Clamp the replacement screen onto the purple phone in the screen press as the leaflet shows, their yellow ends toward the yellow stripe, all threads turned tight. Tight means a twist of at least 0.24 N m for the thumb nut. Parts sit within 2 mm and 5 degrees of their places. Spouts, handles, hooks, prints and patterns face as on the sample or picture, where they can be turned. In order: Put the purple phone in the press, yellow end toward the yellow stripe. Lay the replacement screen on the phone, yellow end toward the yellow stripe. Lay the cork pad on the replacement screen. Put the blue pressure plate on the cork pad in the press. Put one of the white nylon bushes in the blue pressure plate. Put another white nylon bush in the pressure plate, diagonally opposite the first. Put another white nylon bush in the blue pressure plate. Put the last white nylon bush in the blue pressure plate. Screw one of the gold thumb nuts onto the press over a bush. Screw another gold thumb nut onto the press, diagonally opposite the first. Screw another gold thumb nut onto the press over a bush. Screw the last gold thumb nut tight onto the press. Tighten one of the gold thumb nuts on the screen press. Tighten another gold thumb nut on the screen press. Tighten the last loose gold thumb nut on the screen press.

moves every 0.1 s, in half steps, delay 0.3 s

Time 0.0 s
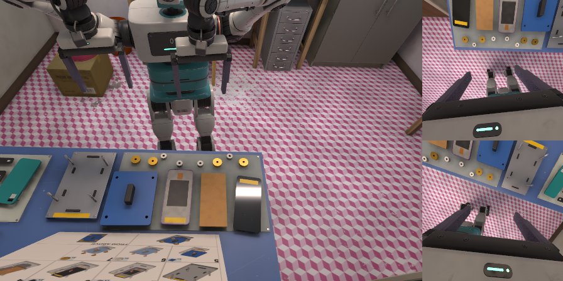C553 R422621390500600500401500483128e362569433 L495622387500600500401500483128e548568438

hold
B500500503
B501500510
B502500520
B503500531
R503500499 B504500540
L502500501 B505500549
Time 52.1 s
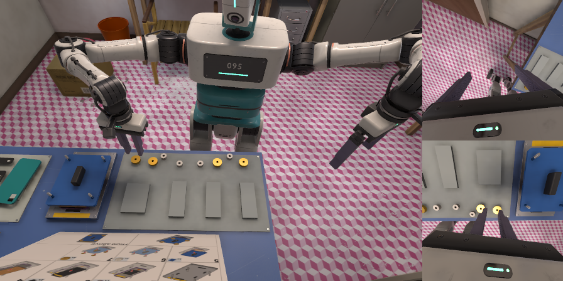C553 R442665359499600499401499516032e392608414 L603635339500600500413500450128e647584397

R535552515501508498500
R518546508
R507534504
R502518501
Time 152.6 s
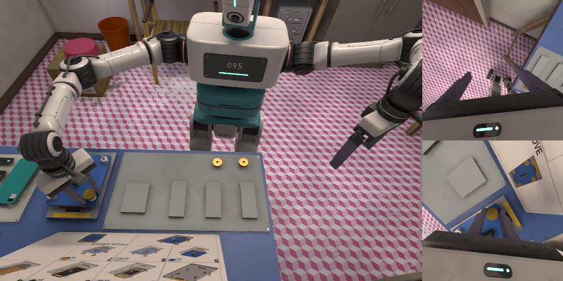C553 R410671321500600500434500425040e401612395 L603635339500600500413500450128e647584397

R498500499499508502500
R498500499499546502496
R498500499500586500500e501494498
R500500500500606500500
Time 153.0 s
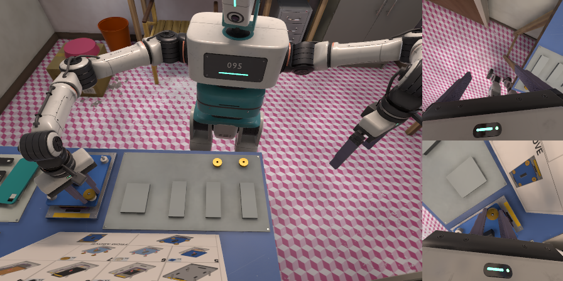C553 R410671321500600500434500425032e401612395 L603635339500600500413500450128e647584397

R500500500500610500500
R500500500500608500500
R500500500500608500500
R500500500500610500500e500492500
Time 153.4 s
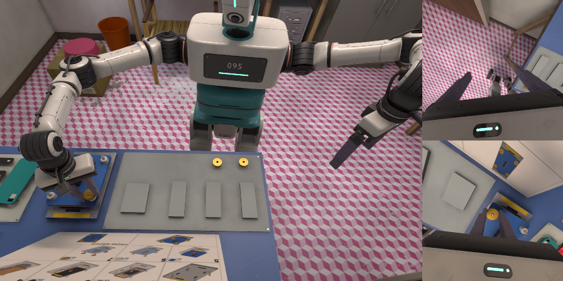C553 R410671321500600500405500470032e401612395 L603635339500600500413500450128e647584397

R500500500500608500500
R500500500500608500500
R500500500500610500500
R500500500500610500500
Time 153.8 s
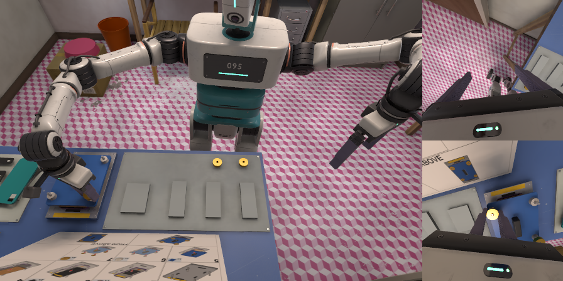C553 R410671321500600500413500549032e401612396 L603635339500600500413500450128e647584397

R500500500502608501500
R501500498502608501500e503492499
R501500498500608500500
R501500498500610500500
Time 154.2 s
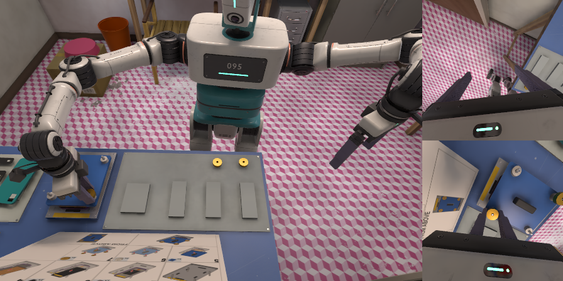C553 R410671321500600500476500597032e401612396 L603635339500600500413500450128e647584397

R501500498500602500500
R501500498500564500500
hold
hold
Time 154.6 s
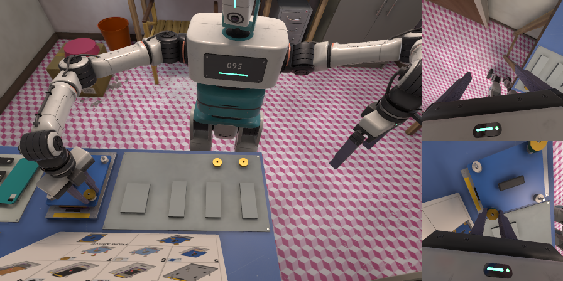C553 R410671321500600500554500584032e401612396 L603635339500600500413500451128e647584397

hold
R501500498500500500512
hold
hold
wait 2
